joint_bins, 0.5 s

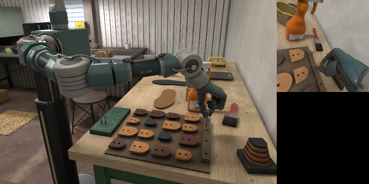R joints 84 25 -80 63 88 -57 -12, 706 -25 987, 1 -1 -100, 68 74 0, 0, tips 15 39 124, 16 58 125, 7 44 73, -10 40 65, -21 39 58. Torso joints 695. Camera 781 -703 1314, -42 84 -35, 90 44 -3

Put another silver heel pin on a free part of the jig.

128 165 133 202 152 110 105 0 128 128 128 128 128 128 128 128 128 128 128 128 128 128 128 128
